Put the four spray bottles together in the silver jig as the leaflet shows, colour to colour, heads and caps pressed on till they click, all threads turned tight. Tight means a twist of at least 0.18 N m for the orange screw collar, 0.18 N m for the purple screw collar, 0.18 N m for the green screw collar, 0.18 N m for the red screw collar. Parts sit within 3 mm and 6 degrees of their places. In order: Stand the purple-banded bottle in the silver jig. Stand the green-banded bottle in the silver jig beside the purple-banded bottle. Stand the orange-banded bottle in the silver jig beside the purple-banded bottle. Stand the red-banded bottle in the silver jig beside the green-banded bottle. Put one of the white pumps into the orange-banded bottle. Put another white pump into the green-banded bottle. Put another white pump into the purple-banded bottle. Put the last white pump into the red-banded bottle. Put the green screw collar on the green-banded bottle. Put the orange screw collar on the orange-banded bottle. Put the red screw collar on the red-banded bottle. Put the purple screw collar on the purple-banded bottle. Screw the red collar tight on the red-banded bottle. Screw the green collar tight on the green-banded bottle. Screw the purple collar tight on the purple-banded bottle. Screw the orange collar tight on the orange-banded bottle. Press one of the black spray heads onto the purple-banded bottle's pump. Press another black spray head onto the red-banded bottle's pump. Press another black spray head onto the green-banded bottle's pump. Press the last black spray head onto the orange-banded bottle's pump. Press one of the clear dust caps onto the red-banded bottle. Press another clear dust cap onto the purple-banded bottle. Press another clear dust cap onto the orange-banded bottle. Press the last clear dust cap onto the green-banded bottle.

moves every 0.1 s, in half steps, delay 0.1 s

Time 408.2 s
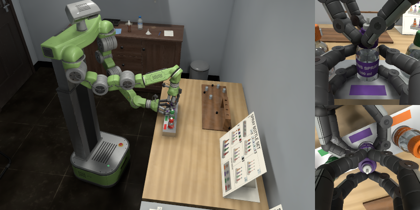C540 R531785595500600500567500575000t519492646i518508645m482508645r482493645e455733588 L530796595599509487487500401028t518522646i518478646m482478645r482523646e422771663

R496496500500618500500i500498500m500497499r500502500
R498496499500618500500t500502499i500499500r500501500
R498496499500618500500
R497496501501620498500
R497496498501620498500i500501500r500499500 Lt500482493i501534483m501533483r501471488
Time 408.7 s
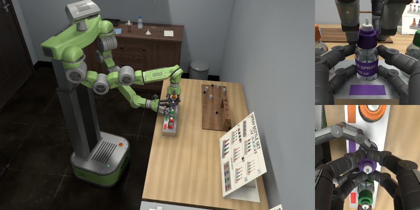C540 R531785595500600500599500485000t519490646i518506645m482510646r482495645e455726588 L529796595599509486486501401027t518519644i518476647m482477646r482520644e422771663

R495496497500620500500t499502500i500501500m500496499r500497501 Lt500485495i501536482m501534482r501475491
R497498498499620502500t499501500r500496501 Lt500484494i500534483m500530487r500474489
R497498498499622502500i500501500m500495498 Lt500486495i500529486m500525490r500476490
R494500499499622502500m500495498 Lt500491498i500521491m500517494r500484495
R494502499499612502500 L520498498498496499500t500496500i500512495m500507498r500494499
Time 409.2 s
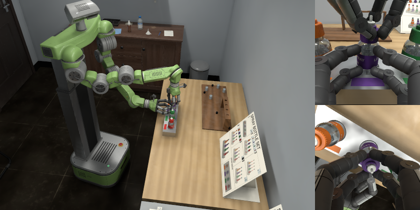C540 R532784595501600500519500402002t518492646i518510646m482517649r482493646e455725588 L526796595599509486486501401015t518515642i518484644m482490640r482511642e421771664

R492502497501570503500t500498501i500500501m500492498r500497501 Lt500501502i500504499m500495503r500503501
R491502499501526503500i500503502m500490497 L523498500t500504502i500500501m500491504r500507502
R490504501i500506502m500489496
R490506501498500503500i500508503m500488496
Ri500510504m500487496 Lt500502503i500502499m500499501r500505503
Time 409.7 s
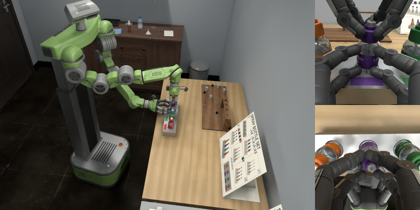C540 R532784595501600500487501401000t518490647i518504644m482516648r482490647e455724588 L526797595599508486486500401018t518516642i518482645m482482644r482512641e421772664

R500500500500500500500i500511504m500487495 L500500500500500500500t500501503i500504499m500502500r500503503
Ri500513505m500487495 Li500506498m500504499r500502503
Ri500513504m500487494 Lt500500501i500505498m500505498r500499500
Ri500513504m500488495 Lt499500500i500506498m500505498r500496499
Ri500511503 Lt500499499i500507497m500505498r500495498
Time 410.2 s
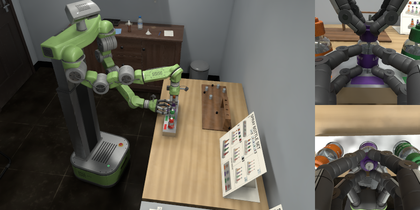C540 R533783594502600500487501401008t518490647i518514648m482505644r482490647e454724588 L526797595599508486486500401014t519514644i518484644m482486643r482514643e421772664

Lt500498499i500509496m500505498r500494498
R494506501499464502500i500502501m500499500 Lt500497499i500510496m500505498r500493497
R492508502498418503500i500499500m500501501 Lt500496499i500511496m500506498r500491497
R494508501501458503500i500496499m500505503 Li500512496m500506498r500490497
R497504501502546501500i500494498m500507503 Lt500494498i500513495m500507498r500490497
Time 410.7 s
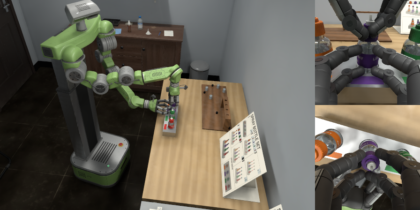C540 R532785595500600500519500402014t518490647i518520649m482504644r482489647e455726588 L526797595599508486486500401013t519514644i518485644m482489642r482513642e421772664

R497502501500568500500t500500499i500492497 Li500514494m500508497r500489496
R496502500499536502500i500491497m500505501 Lt500493496i500516493r500488495
R496502500i500490497m500504501 Lt500492496i500517492m500506497r500488495
R496500500500502500500i500490497m500504501 Li500519492m500504498r500488495
Rt501502500i500490497 Lt500491497i500520491m500505498r500488495
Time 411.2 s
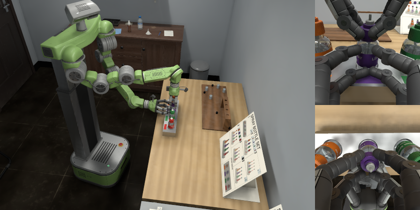C540 R532785595500600500488500401011t518489646i518515648m482510646r482489647e455725588 L526797595599508486486500401013t519513643i518484644m482496639r482510641e421772664

Ri500489497 Lt500491496i500522490m500505497r500487494
R497500501500500500500m500499500 L500498500t499490496i500522490m500507497r500488495
Ri500489496 Lt499489495i500523489m500508496r500487494
R497498501i500490496 Lt499488494i500524488m500509495r500487493
Rt499502499i500489496
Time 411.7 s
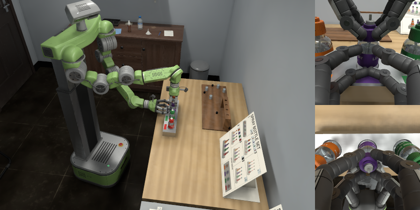C540 R532785594500600500488500401007t519489647i518512647m482511647r482489647e454725588 L526797595599508486486500401013t519514643i518485644m482496639r482507641e420772664

Rm500499500
R497498501 L497498501500500500500
Rt499503499
Ri500490496 Lm500508495r500488493
Li500520490
Rt500498499i500496496m500504499r500496499 Lt500489495i500518492m500506497r500491495
Rt500491499i500503496m500511499r500489499 Lt500499499i500505498m500494502r500503500
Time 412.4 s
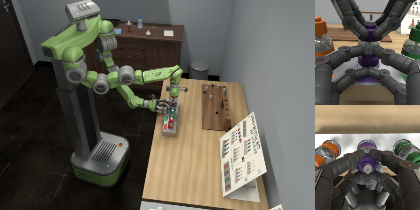C540 R532785594500600500488500401005t518489647i518510647m482510647r482489647e454725588 L525797596599508487487499401009t519513643i518488642m482495639r482506640e420772665

Rt500484499i500511497m500518499r500482499 Lt500514502i500487503m500477506r500521505
Rt500482499i500515498m500515500r500485500 Lt500521503i500477504m500469507r500530506
Rt500490501i500515500r500492501 Lt500522503i500475504m500472505r500528505
Rt500497501i500513501m500503501 Lt500521503i500486502m500480502r500520502
Rt500501501i500507502 Lt500521503m500488501r500512501
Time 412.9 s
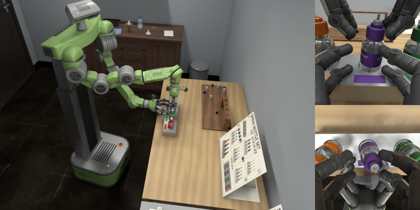C540 R532785595500600500488500401039t518470646i518526644m482528646r482472647e454725588 L526797596599508487487499401041t519525644i518467646m482466646r482534646e420772665

Ri500501502 Lt500507501r500503500
R497496498i500498502 L497498498t500497500m500497500r500497500
R496484502 L490496501t500494500m500501500r500494500
R494470506e503496502 L478494505502500501500t500495500m500504500r500494500
R495454504e506496501 L462492512502498501500m500506500
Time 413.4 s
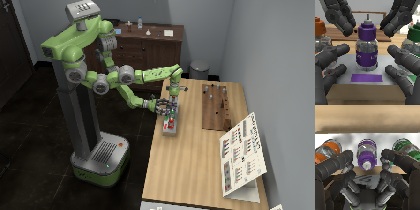C540 R532782595500600500488500401041t518472647i518528647m482528647r482472647e454724588 L523796596599509487486500401055t519536647i518465647m482459647r482536647e419771666

R496452502500484500500t500504500i500496500m500496500r500504500e512502503 L461490525m500506500r500498500
R499466506500452500500t500504499i500494499m500494499r500507499e514508504 L479494548m500505500
R498484511500422500500t500501500i500499500m500499500r500502500 L500496568
R500492512500404500500t500503499i500496499m500495499r500505499e505502503 L511498577e468508544
R500498512500396500500t500501500i500500501m500501500r500499500e503496502 L513500569e473512533
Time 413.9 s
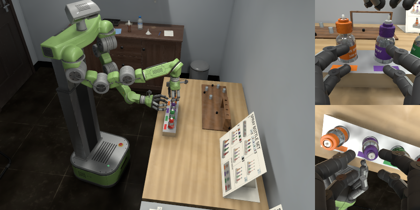C540 R532774596500600500530500405034t518475646i518525646m482525646r482476647e455726589 L519795608599509487487500401054t519535647i518465647m482465647r482534647e414769674

R497498512500394500500 L522500544
R497498512500394500500m500501500 L532500520
R498500511500394500500 L538502503
R500500512500394500500 L538502495
R500500512500392500500 L532502494
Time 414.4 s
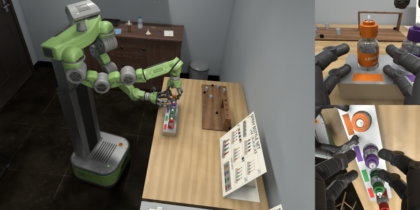C540 R532775600500600500599500484033t518476646i518524647m482524646r482476646e457728591 L529796615599508487487500401054t519534647i518465647m482465647r482534647e413772675

R497498512500394500500 L521502497
R497496512500394500500
R497498512500394500500 L500496500
R497498512500394500500
R499500513500394500500
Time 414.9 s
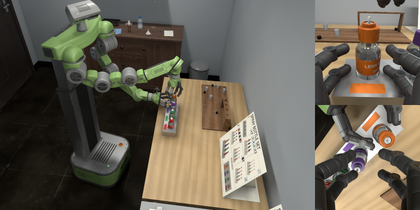C540 R532774604500600500566500575033t518476646i518524647m482524646r482476646e458732593 L532796615599509487487500401054t519534647i518465647m482465647r482534647e415772673

R500500512500394500500
R498500511500392500500
R497496512500394500500
R497498512500394500500
R497498512500394500500
